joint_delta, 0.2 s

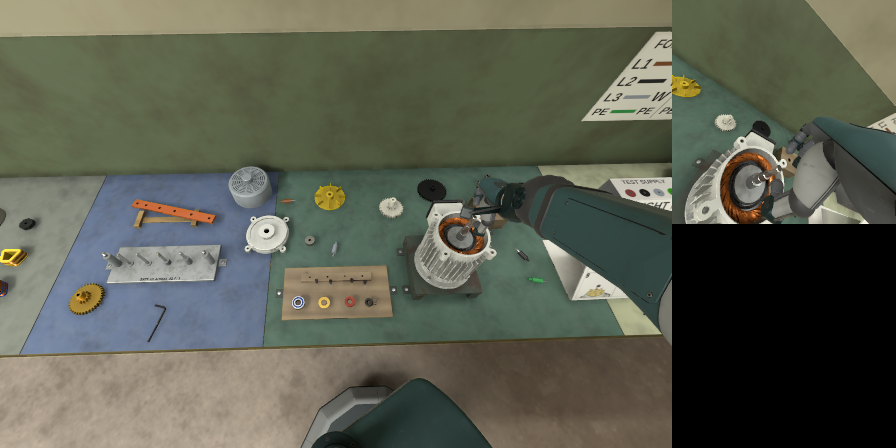R joints -45 13 117 13 0, 420 376 1068, 0 0 -100, 71 70 0, 27, tips 16 18 107, 17 76 108, 6 43 74. Torso joints 671. Base. Head 58 58. Camera -23 231 1609, 28 45 -85, 85 -53 0

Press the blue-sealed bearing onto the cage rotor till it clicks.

R460469506531500501t500500500i500500500m500500500 B500500500 E500500
